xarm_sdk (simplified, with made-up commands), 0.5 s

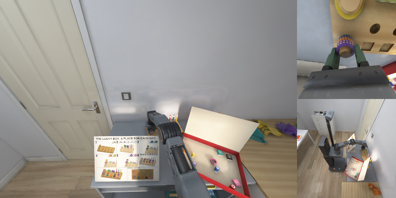R 650 144 76, 1 0 -100, 42 -91 1, 43. Base. Camera 30 167 808, 85 1 -53, 1 -100 0
arm.set_servo_cartesian([649.6, 144.1, 76.3, 179.7, -0.5, 24.6])
arm.set_gripper_position(391)
base.move(0.0, 0.0, 0.0)

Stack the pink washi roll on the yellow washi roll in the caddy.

arm.set_servo_cartesian([649.6, 144.3, 85.0, 179.7, -0.4, 24.6])
arm.set_gripper_position(527)
base.move(0.1, 0.0, 0.0)
